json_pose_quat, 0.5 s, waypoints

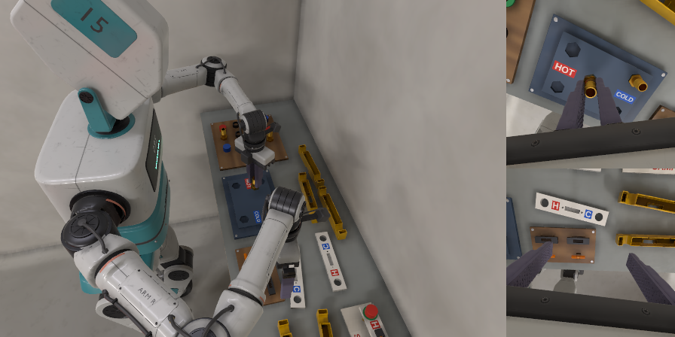R 426 -217 167, 0 0 -100, 0 -100 0, 128. L 399 151 80, 0 1 -100, 65 -76 -1, 19. Base. Camera 325 -643 991, 6 68 -73, 99 -10 -2
{"right": {"position": [0.426, -0.217, 0.167], "rotation": [0.000, -1.000, 0.001, 0.000], "gripper": 0.128}, "left": {"position": [0.399, 0.151, 0.080], "rotation": [0.004, -0.939, -0.345, -0.002], "gripper": 0.019}, "base": [0.000, 0.000, 0.000]}

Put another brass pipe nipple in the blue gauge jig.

{"left": {"position": [0.354, 0.058, 0.051], "rotation": [0.002, -0.959, -0.283, -0.001], "gripper": 0.000}}
